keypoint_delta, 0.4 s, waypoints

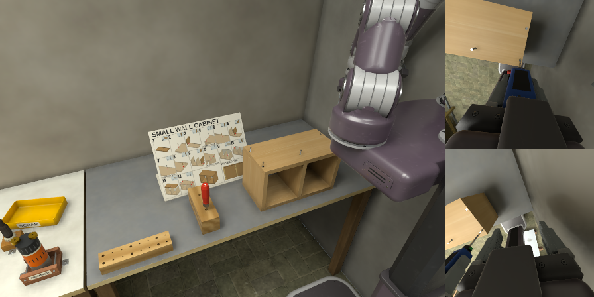R 630 481 1035, 0 100 -1, 99 0 17, 80. L 458 483 936, 0 100 -3, 93 1 37, 46. Base. Camera 1659, -1 57 82, 100 2 0

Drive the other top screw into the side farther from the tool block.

R500500501501500500501500500 L499512499495498496512500504 B500500500
